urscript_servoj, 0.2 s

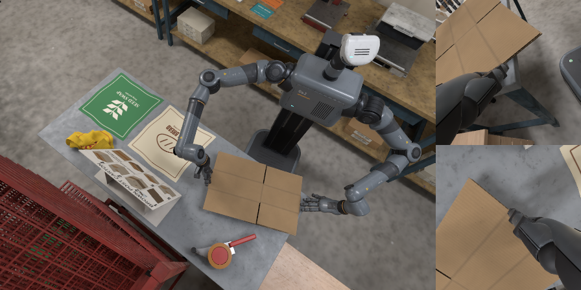R joints 49 70 -56 74 -65 80 -96, 554 -228 148, -21 89 -40, 8 -39 -92, 28, tips 58 103 74, 33 140 100, 6 155 99, -22 144 97. L joints -3 65 -17 120 79 -67 -49, 417 290 8, -3 15 -99, -22 96 16, 26, tips 58 -104 74, 33 -140 100, 6 -152 103, -22 -145 97. Torso joints 660. Base. Camera 921 -151 1299, -40 -13 -91, -45 89 7
servoj([0.8502, 1.2195, -0.9822, 1.2880, -1.1410, 1.4044, -1.6751]) # right
rq_move(181) # right
set_thumb([0.058, 0.103, 0.074]) # right
set_index([0.033, 0.140, 0.100]) # right
set_middle([0.006, 0.155, 0.099]) # right
set_ring([-0.022, 0.144, 0.097]) # right
servoj([-0.0464, 1.1311, -0.2949, 2.0935, 1.3836, -1.1765, -0.8492]) # left
rq_move(187) # left
set_thumb([0.058, -0.104, 0.074]) # left
set_index([0.033, -0.140, 0.100]) # left
set_middle([0.006, -0.152, 0.103]) # left
set_ring([-0.022, -0.145, 0.097]) # left
set_torso([0.660])
set_base([0.000, 0.000, 0.0000])

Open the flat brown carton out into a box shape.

servoj([0.8569, 1.2234, -0.9792, 1.3097, -1.1400, 1.4047, -1.6526]) # right
rq_move(221) # right
set_index([0.034, 0.142, 0.097]) # right
set_middle([0.006, 0.145, 0.110]) # right
servoj([-0.0402, 1.1291, -0.3026, 2.0946, 1.3781, -1.1784, -0.8426]) # left
rq_move(180) # left
set_index([0.033, -0.142, 0.097]) # left
set_middle([0.006, -0.156, 0.098]) # left
set_base([0.000, 0.000, -0.0004])
